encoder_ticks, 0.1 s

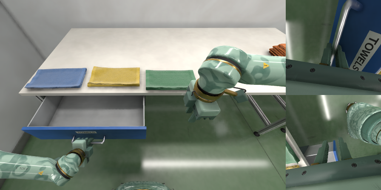R joints 95 48 -89 133 -129 109 138, 363 -169 945, 0 1 -100, -100 -2 0, 26. L joints 54 57 -119 117 -3 -76 49, 350 268 682, 67 -2 -74, 74 1 67, 12. Torso joints 293. Base. Head 0 52. Camera 160 -1 1321, 61 0 -79, 0 -100 0
3128,2593,1031,3557,583,3290,3622,26,2664,2698,695,3384,2012,1187,2605,12,293,0,0,2048,2048,2640

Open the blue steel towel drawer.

3128,2592,1031,3558,582,3291,3624,26,2670,2705,678,3393,2007,1179,2616,0,293,0,0,2048,2046,2640
